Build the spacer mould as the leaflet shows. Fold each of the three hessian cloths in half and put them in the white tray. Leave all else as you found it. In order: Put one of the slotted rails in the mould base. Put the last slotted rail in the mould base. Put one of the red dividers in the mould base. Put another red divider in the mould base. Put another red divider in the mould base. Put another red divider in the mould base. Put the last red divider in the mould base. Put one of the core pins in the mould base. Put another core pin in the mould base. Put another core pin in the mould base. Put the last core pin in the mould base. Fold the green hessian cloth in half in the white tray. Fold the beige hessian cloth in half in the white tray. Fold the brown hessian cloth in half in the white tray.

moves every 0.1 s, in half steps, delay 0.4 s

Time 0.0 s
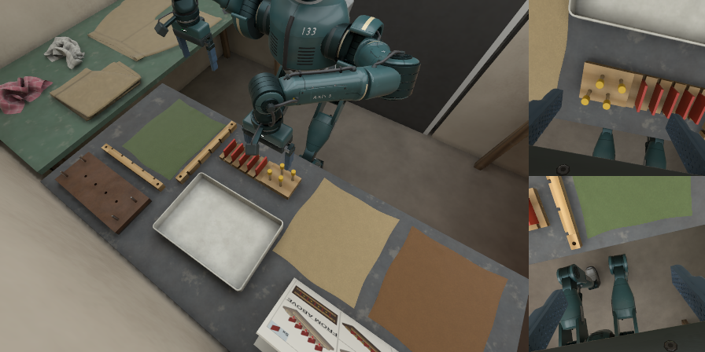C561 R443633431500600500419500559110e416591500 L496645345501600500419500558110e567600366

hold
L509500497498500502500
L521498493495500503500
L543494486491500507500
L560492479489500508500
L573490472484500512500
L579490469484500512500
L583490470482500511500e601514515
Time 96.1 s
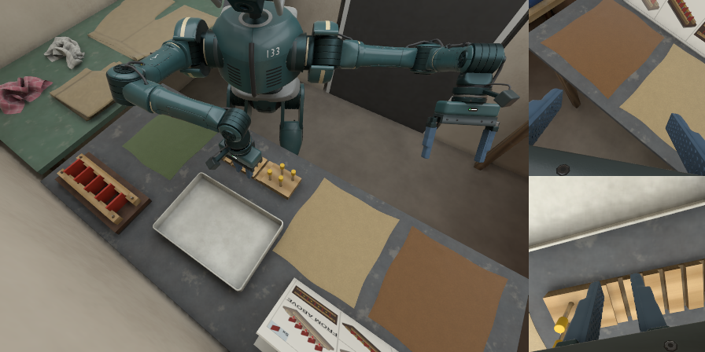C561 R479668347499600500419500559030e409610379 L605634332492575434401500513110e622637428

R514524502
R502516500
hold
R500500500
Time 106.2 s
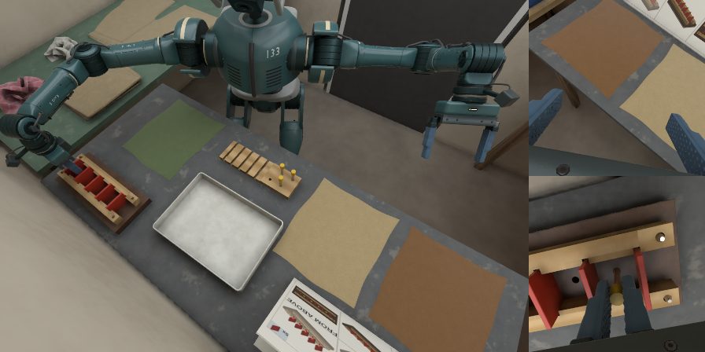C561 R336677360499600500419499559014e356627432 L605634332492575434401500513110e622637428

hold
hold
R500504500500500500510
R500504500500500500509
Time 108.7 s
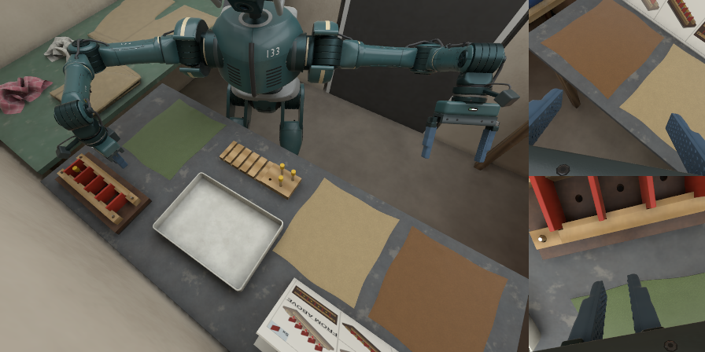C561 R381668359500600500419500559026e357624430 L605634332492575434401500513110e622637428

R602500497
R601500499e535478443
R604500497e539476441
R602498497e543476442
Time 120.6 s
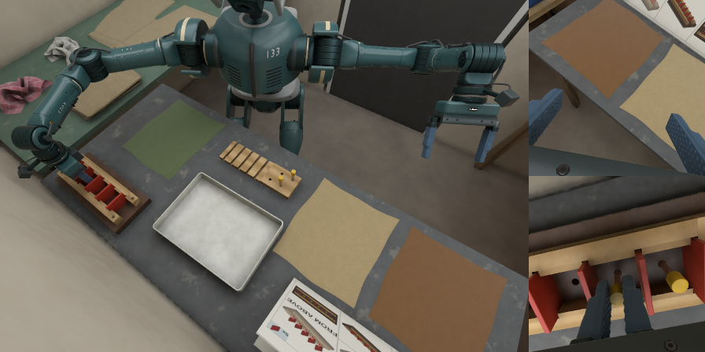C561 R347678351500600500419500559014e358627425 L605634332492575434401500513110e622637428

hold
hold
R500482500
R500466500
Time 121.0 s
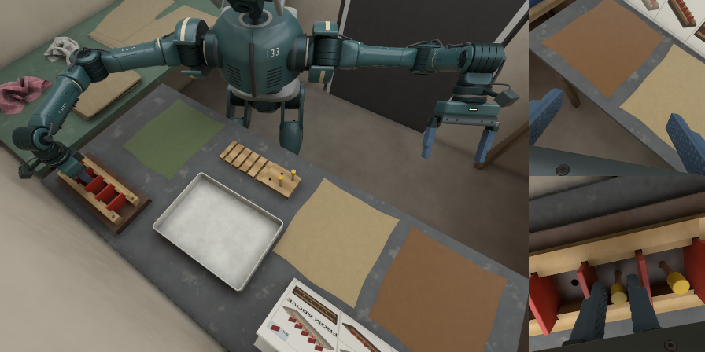C561 R347679351500600500419500559023e358628425 L605634332492575434401500513110e622637428

R510450499
R525446498500500502500
R555460496e502482500
R581484496500500500500e502486502
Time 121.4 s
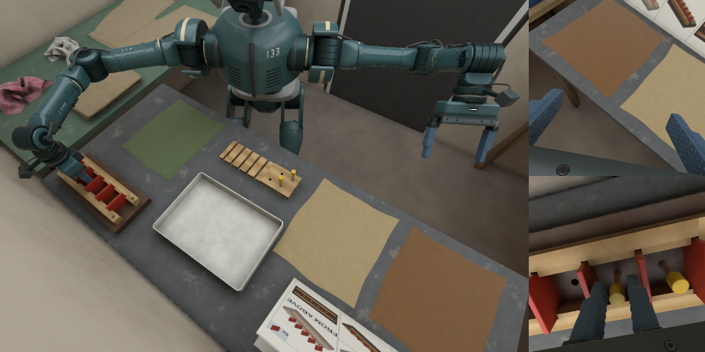C561 R347678351500600500419500559023e358627425 L605634332492575434401500513110e622637428

R598500496
R604502495
R604500495
R602500497500500498503
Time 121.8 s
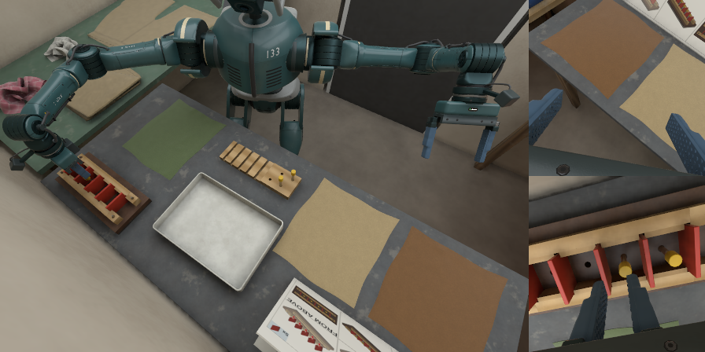C561 R355668351499600500419500559023e358623425 L605634332492575434401500513110e622637428

R602500497
R602500495
R602500495
R600500495e522484459
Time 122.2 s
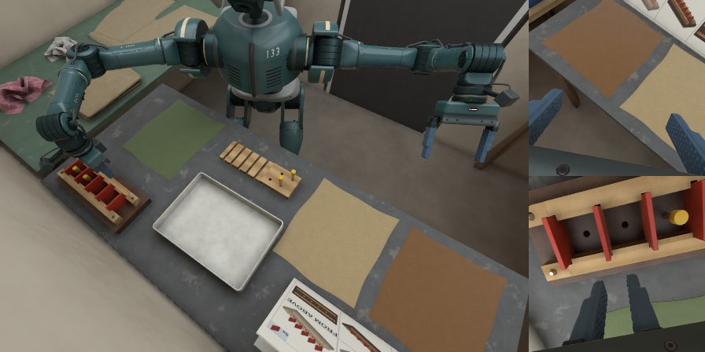C561 R376668350499600500419500559023e360623422 L605634332492575434401500513110e622637428

R602500495e527482455
R600500495e531484452
R602502497
R600500497
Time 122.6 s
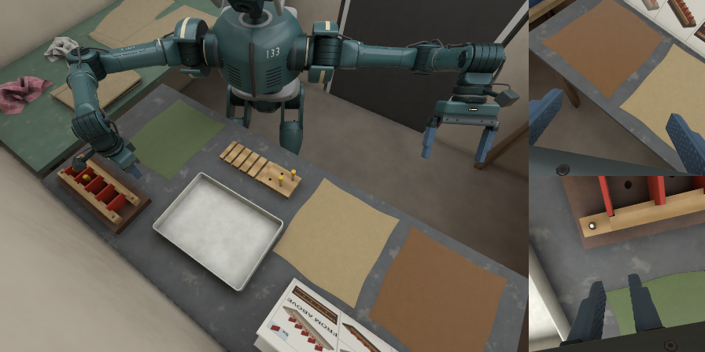C561 R395668349500600500419500559026e362622416 L605634332492575434401500513110e622637428

R602500495
R602500495
R602500495
R602500495500500500503e563484447
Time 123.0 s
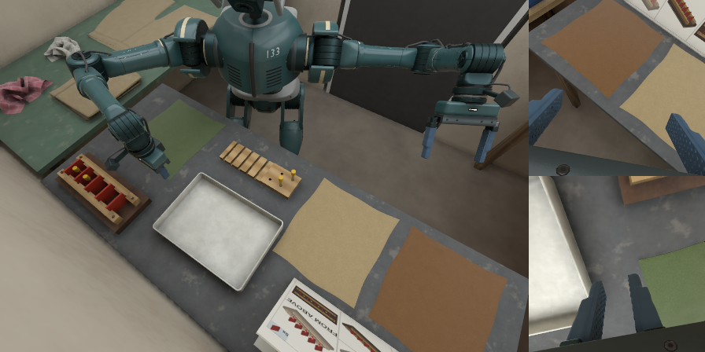C561 R418668348500600500419500559026e371618404 L605634332492575434401500513110e622637428

R600500495e566484449
R602500495e570488452
R600500495e571492456
R602500495e577494459
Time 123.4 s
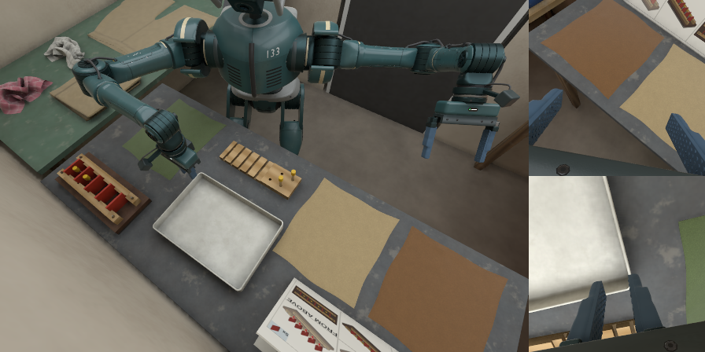C561 R437668347500600499419500559026e379617395 L605634332492575434401500513110e622637428

R602500495e581498461
R602502495e586496466
R600500495
R602500495500498498500
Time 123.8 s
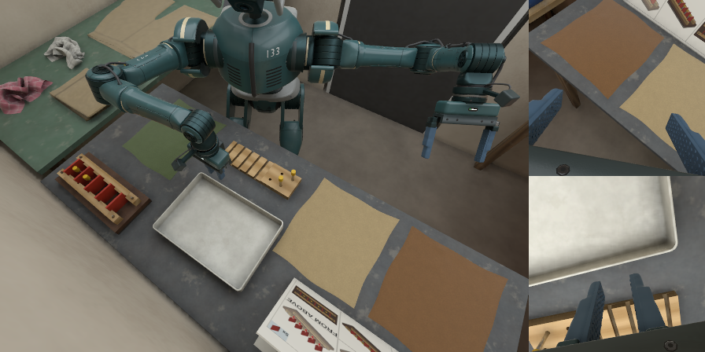C561 R458668346499600499419500559029e394614385 L605634332492575434401500513110e622637428

R602500495
R598502496
R583506496
R563512497
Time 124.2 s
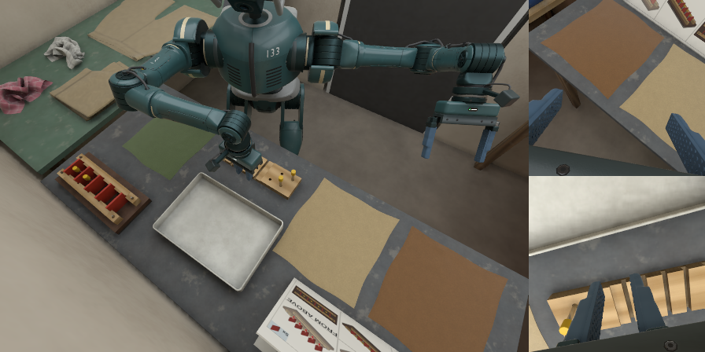C561 R482668345499600500419500559029e417613376 L605634332492575434401500513110e622637428

R533520499
R512524500
R502516498
hold
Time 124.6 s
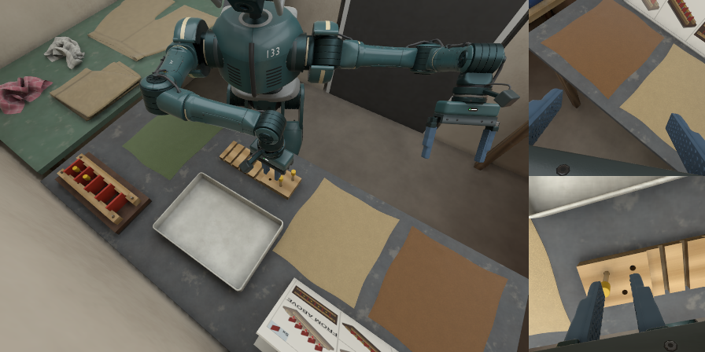C561 R501669344500600500419500558029e433615374 L605634332492575434401500513110e622637428

R500500500
hold
hold
R500504500
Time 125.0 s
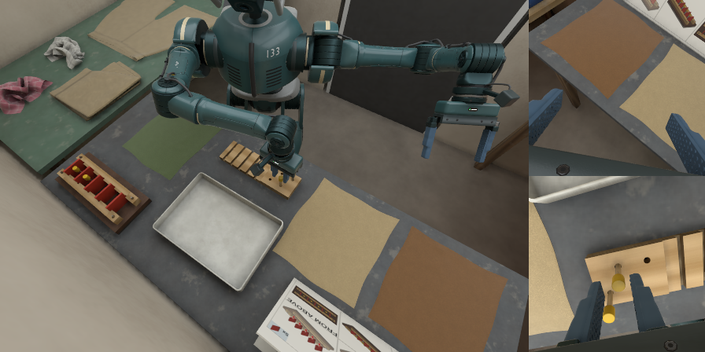C561 R504673344500600500419500559029e435617374 L605634332492575434401500513110e622637428

R500510500
R500518502
R500520502
R500522502
R500518502
R498514502
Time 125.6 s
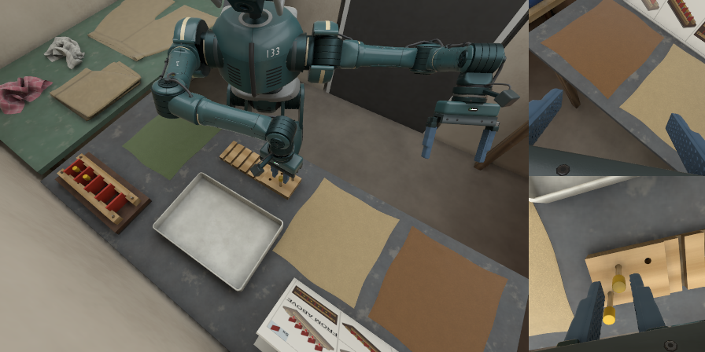C561 R504673344500600500419500558029e435617374 L605634332492575434401500513110e622637428

R500510500
R500506500
hold
hold
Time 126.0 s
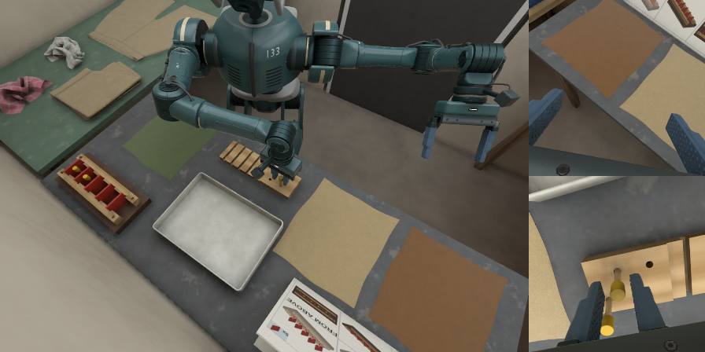C561 R504678345500600500419500558029e434619374 L605634332492575434401500513110e622637428

hold
R500500500500500500472
hold
hold
hold
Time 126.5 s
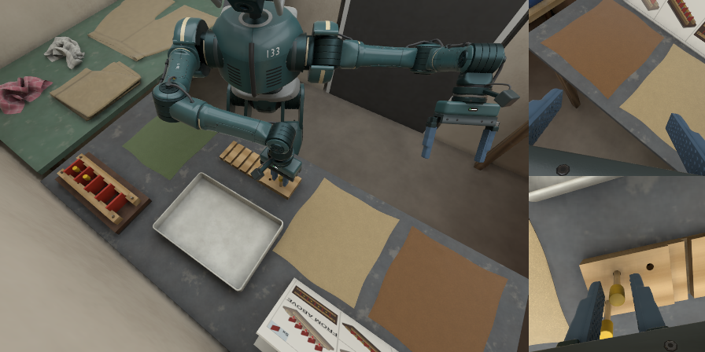C561 R503679345500600500419500558029e434620373 L605634332492575434401500513110e622637428

hold
hold
hold
hold
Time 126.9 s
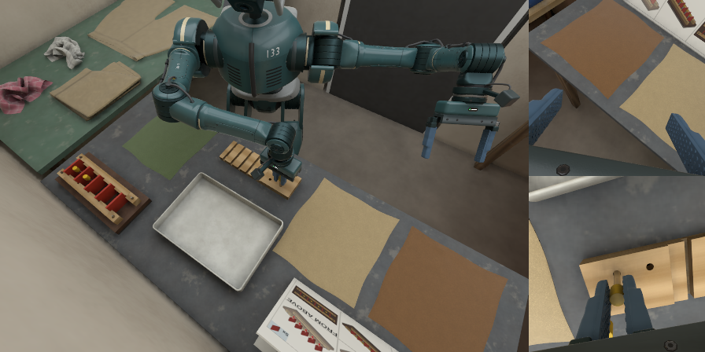C561 R503679345500600500419500558014e434620373 L605634332492575434401500513110e622637428

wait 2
R500484500
R500466500
R500442500
R494426499
R476420498
R454428497
R429452500502500500500
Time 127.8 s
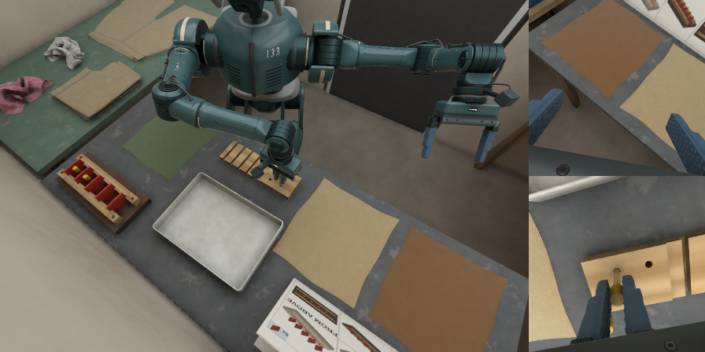C561 R504676345500600500419500558014e434618374 L605634332492575434401500513110e622637428

R413476499e426482511
R405492498
R401498499
R399500499
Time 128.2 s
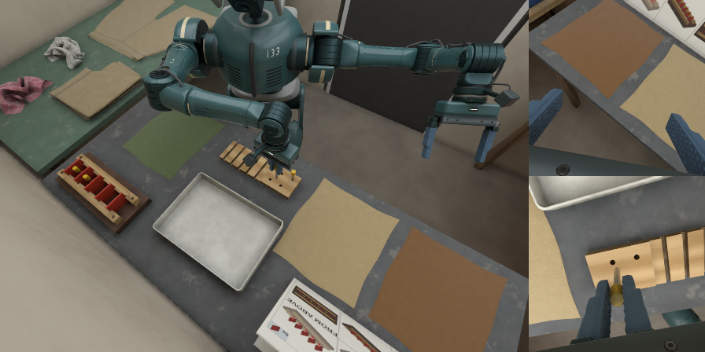C561 R497659344500600500419501558014e427610376 L605634332492575434401500513110e622637428

R403500500500500502500
R403500500
R401500499
R401500497
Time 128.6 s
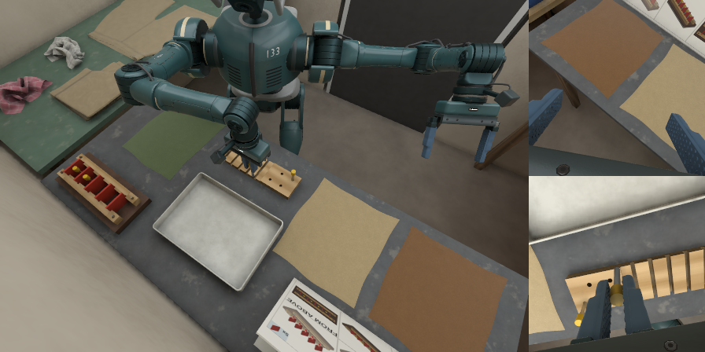C561 R480657344500600500419500558014e413609378 L605634332492575434401500513110e622637428

R401498497
R401498499e437504543
R401498499
R401500499
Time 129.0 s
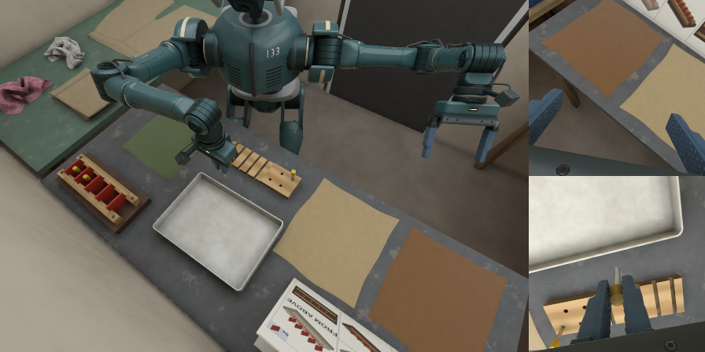C561 R459657344500600500419500558014e396611384 L605634332492575434401500513110e622637428

R403500498
R401498499
R401498499
R401500499
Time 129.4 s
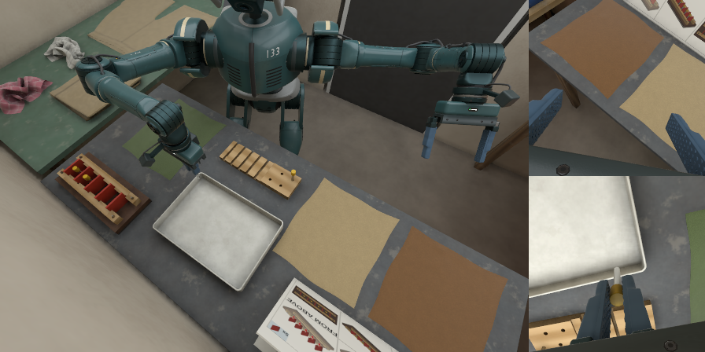C561 R436657344500600500419500558014e380613395 L605634332492575434401500513110e622637428

R403500498e467506542
R401498497
R401498497
R403500500
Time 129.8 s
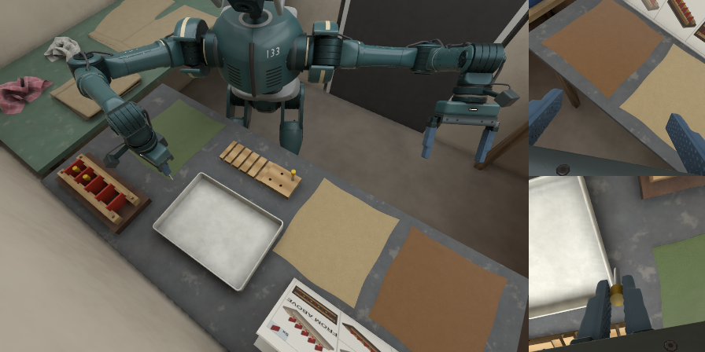C561 R415657344500600500419500558014e371616404 L605634332492574434401500513110e622637428

R401500499
R401498499
R401498497500502502500
R401500497
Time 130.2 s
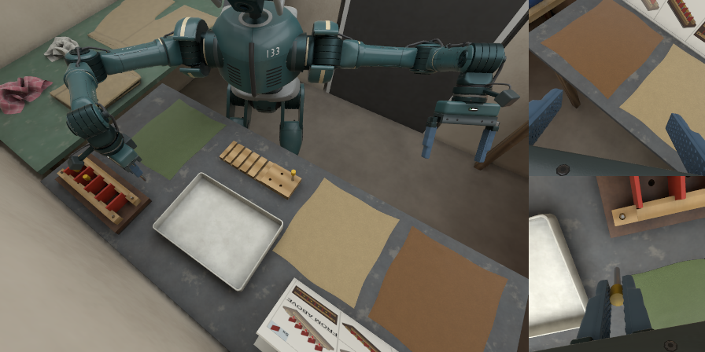C561 R397657343500600501419500558014e367617410 L605634332492574434401500513110e622637428

R403504498
R421520500e495504507
R443538500e495508509
R470554500
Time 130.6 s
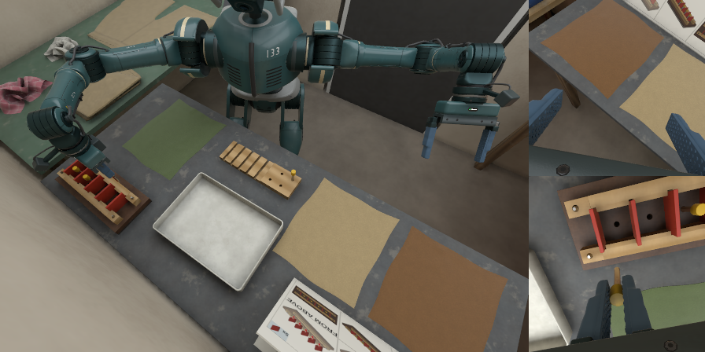C561 R377656343500600501419500559014e363619415 L605634332492575434401500513110e622637428

R490564501
R500554500
R500536500
R502518500
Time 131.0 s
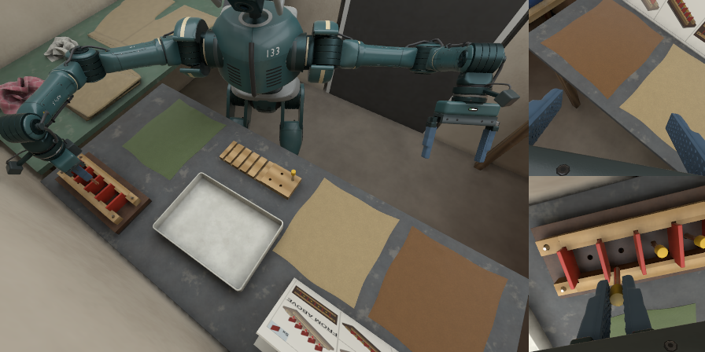C561 R360660343500600501419499559014e362621416 L605634332492575434401500513110e622637428

R502506500
hold
hold
R498502500
